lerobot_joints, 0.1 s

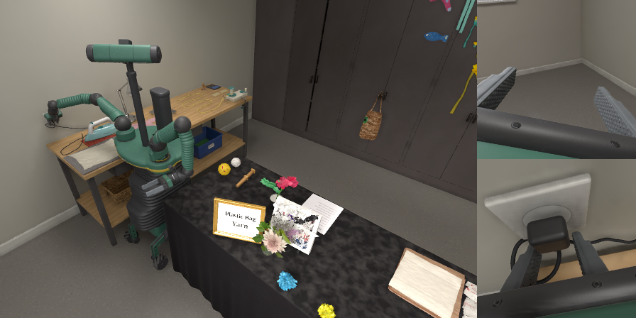R joints 95 68 68 65 82 -60 66, 293 -871 201, 0 -65 -76, -100 0 0, 45. L joints 96 43 4 141 69 80 -21, 297 368 193, 95 -30 -11, -32 -89 -31, 110. Torso joints 586. Base. Camera 909 1544 1266, -64 -52 -57, -64 77 1
{"right_j1.pos": 95.5, "right_j2.pos": 68.2, "right_j3.pos": 68.4, "right_j4.pos": 65.4, "right_j5.pos": 82.2, "right_j6.pos": -60.1, "right_j7.pos": 66.2, "right_grip.pos": 41, "left_j1.pos": 96.5, "left_j2.pos": 43.0, "left_j3.pos": 3.9, "left_j4.pos": 141.3, "left_j5.pos": 69.2, "left_j6.pos": 79.7, "left_j7.pos": -21.2, "left_grip.pos": 100, "t1.pos": 585.5, "forward.pos": 0.0, "left.pos": 0.0, "turn_left.pos": 0.0}

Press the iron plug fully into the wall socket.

{"right_j1.pos": 96.1, "right_j2.pos": 66.9, "right_j3.pos": 69.0, "right_j4.pos": 66.6, "right_j5.pos": 82.9, "right_j6.pos": -60.9, "right_j7.pos": 66.4, "right_grip.pos": 41, "left_j1.pos": 96.5, "left_j2.pos": 43.0, "left_j3.pos": 3.9, "left_j4.pos": 141.3, "left_j5.pos": 69.2, "left_j6.pos": 79.7, "left_j7.pos": -21.2, "left_grip.pos": 100, "t1.pos": 585.5, "forward.pos": 0.0, "left.pos": 0.0, "turn_left.pos": 0.0}
